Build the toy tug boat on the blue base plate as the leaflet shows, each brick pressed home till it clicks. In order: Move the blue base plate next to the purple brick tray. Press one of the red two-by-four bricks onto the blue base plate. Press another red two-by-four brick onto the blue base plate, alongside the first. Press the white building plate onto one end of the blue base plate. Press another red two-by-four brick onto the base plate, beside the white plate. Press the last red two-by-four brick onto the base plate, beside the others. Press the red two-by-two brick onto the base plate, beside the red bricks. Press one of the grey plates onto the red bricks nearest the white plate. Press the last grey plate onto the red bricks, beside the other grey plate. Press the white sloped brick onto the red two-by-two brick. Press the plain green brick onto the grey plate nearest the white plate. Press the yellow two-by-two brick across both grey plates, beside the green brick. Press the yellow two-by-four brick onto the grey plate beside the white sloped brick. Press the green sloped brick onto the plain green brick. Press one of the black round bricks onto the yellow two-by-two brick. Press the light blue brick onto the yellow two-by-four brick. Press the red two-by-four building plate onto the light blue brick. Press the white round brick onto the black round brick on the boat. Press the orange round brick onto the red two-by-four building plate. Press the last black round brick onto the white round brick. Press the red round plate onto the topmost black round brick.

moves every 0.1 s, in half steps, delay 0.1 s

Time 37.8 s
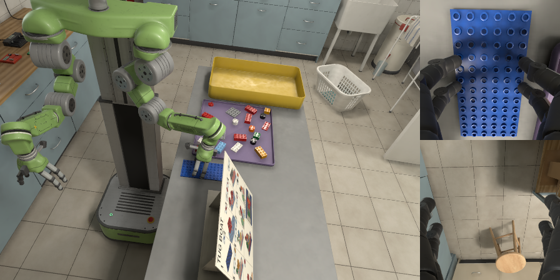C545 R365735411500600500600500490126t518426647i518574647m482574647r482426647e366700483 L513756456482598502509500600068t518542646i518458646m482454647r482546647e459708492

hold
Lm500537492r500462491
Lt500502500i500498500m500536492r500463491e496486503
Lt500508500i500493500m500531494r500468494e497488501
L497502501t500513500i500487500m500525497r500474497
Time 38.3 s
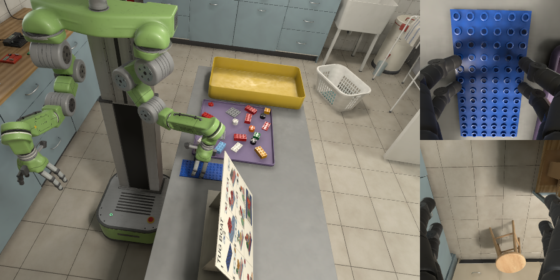C545 R365735411500600500600500490126t518426647i518574647m482574647r482426647e366700483 L512756456482598502509500600068t518542646i518458646m482454647r482546647e458707492

L497500501m500524498r500475497
L499498502t500506500m500522498r500477498
L499494502m500520499r500478498
L500490500m500519499r500480499
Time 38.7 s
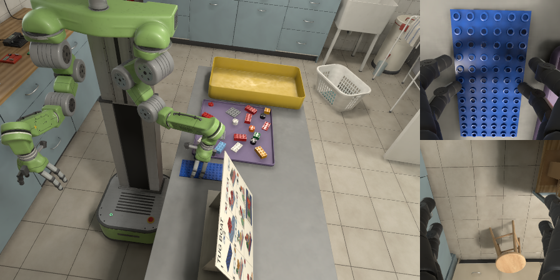C545 R365735411500600500600500490126t518426647i518574647m482574647r482426647e366700483 L512756456481598502509500600093t518554646i518446647m482454647r482546647e458706493

L500480500m500517499r500482499
L501468503m500516499r500484499e504490497
L509456508m500514499r500486499
L516462509498500499500m500513500r500488500
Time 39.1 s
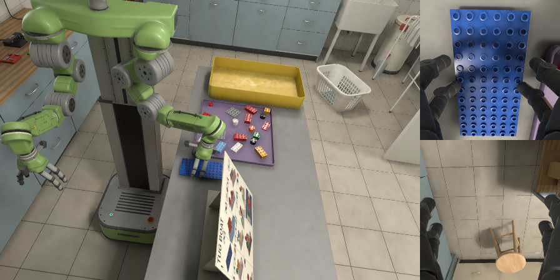C545 R365735411500600500600500490126t518426647i518574647m482574647r482426647e366700483 L512752456481598502509499600094t518555646i518445646m482453647r482545647e458704492

L509480508m500511500r500490500
Lm500509500r500492500
Lm500507500r500494500
Lm500506500r500495500
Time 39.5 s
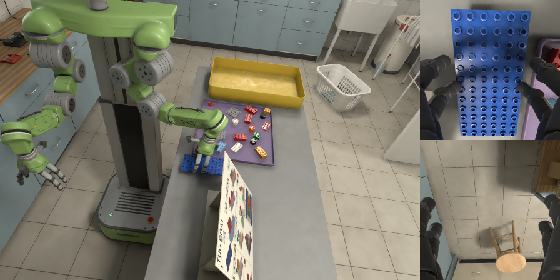C545 R365735411500600500600500490126t518426647i518574647m482574647r482426647e366700483 L514747457482598501509500600094t518555646i518445646m482454647r482546648e459700492

Lm500504500r500497500
Lm500502500r500499500
Lm500500499r500501500
L502500501m500497499r500504499
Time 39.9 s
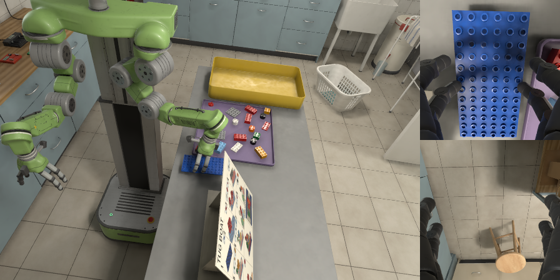C545 R365735411500600500600500490126t518426647i518574647m482574647r482426647e366700483 L514747457482598502509500600094t518555646i518445646m482454647r482546648e459700492

Lm500491499r500508499
Lm500491500r500508499
hold
Lr500503500
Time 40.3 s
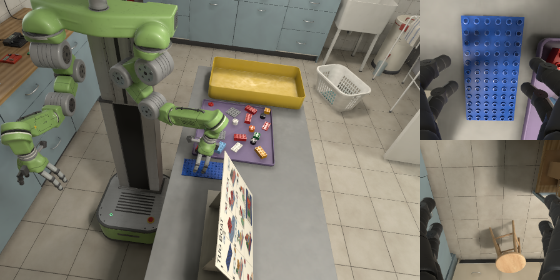C545 R365735411500600500600500490126t518426647i518574647m482574647r482426647e366700483 L514747457482598502508500600094t518555646i518445646m482448647r482552647e459700491

B499500500
B494499499
B485498497
B474496494
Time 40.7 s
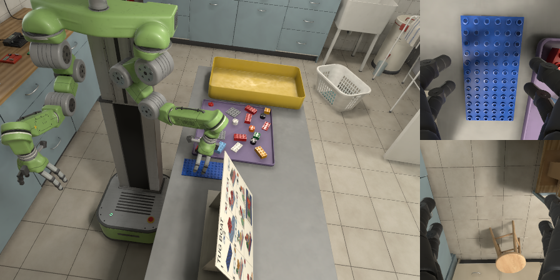C545 R365735412500600500599500490126t518426647i518574647m482574647r482426647e366700484 L514747457482598502509500600094t518555646i518445646m482446647r482555647e459700492

B464494492
B456493490
B448492489
B442492488
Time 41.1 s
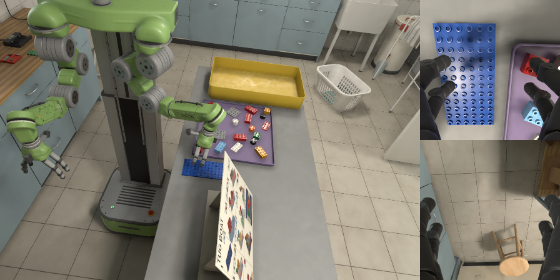C545 R362735428500600500599500488126t518426647i518574647m482574647r482426647e364700501 L512747470482598502511500599094t518555646i518445646m482445647r482555647e458700506

B438491487
B436491486
B434490485
B434490485
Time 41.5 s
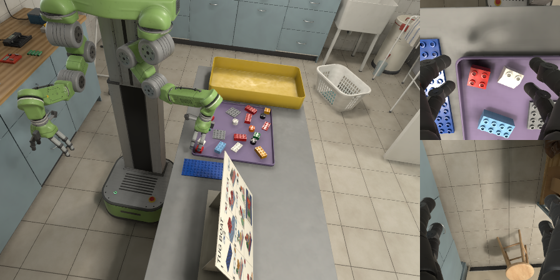C545 R358735457500600500599500484126t518426647i518574647m482574647r482426647e363700529 L509747493482598503515500599094t518555646i518445646m482445647r482555647e457700531

B436491486
B440492488
B446492489
B453493490
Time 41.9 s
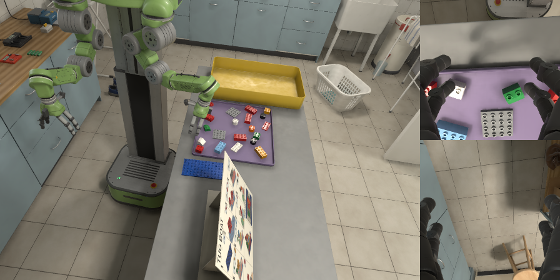C545 R354735489500600500598500480126t518426647i518574647m482574647r482426647e363700560 L507747518482598503519500598094t518555646i518445646m482445647r482555647e457700558

B461494491
B469495493
B479496495
B489498498
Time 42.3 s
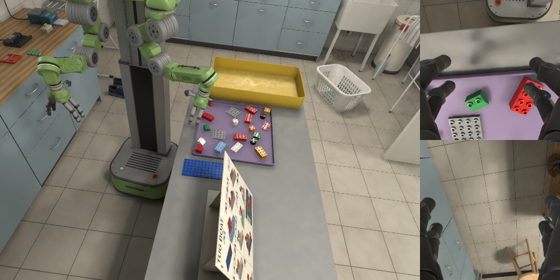C545 R353735509500600500597500477126t518426647i518574647m482574647r482426647e363700579 L507747534482598504522500598094t518555646i518445646m482445647r482555647e457701575

hold
hold
hold
hold
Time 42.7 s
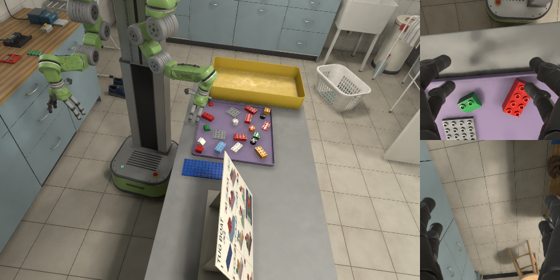C545 R352735511500600500597500477126t518426647i518574647m482574647r482426647e363700582 L507747536482598504522500598094t518555646i518445646m482445647r482555647e457701578

hold
L504496505498502499500t500498500i500501500
L526486491498512495500t500496500i500504500m500503500r500497500
L550478476497524489500t500492501i500510501m500509501r500491501
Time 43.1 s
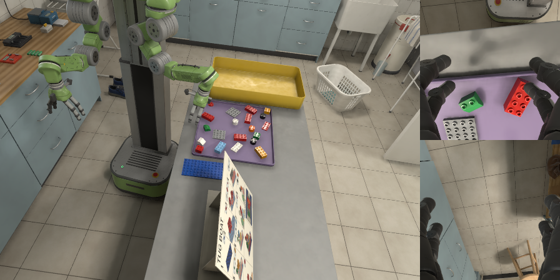C545 R353735511500600500597500477126t518426647i518574647m482574647r482426647e363700582 L507747535482598504522500597094t518555646i518445646m482445647r482555647e457701577

L573482463494534483500t500499500i500503500m500502500r500498500
L587492460491544479500t500502500i500498500m500499500r500501500
L588492469491558483500m500496499e552526465
L586490482491570488500e549504470
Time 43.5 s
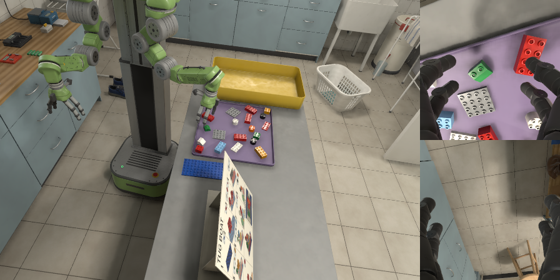C545 R352735511500600500597500477126t518426647i518574647m482574647r482426647e363700582 L522744528494600503546500589085t518551647i518450647m482449647r482551647e467705570

L585488488493576492500e553494470
L587488485497576496500e566484464
L594488475503572499500e581474454
L599488466511568501500e591466444
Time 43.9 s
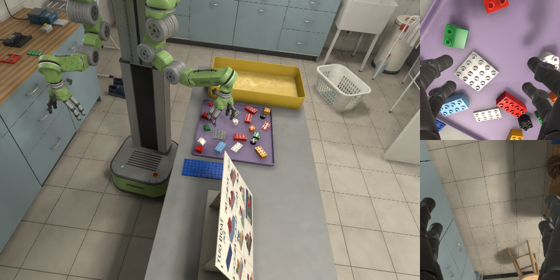C545 R352735511500600500597500477126t518426647i518574647m482574647r482426647e363700582 L541742524499600501585501552089t518553647i518447647m482447647r482552647e480703563

L597490463519564504500e591458436
L584492465522556501500e579456437
L555500476517538498500e548476456
L525508489509520496500e519496479
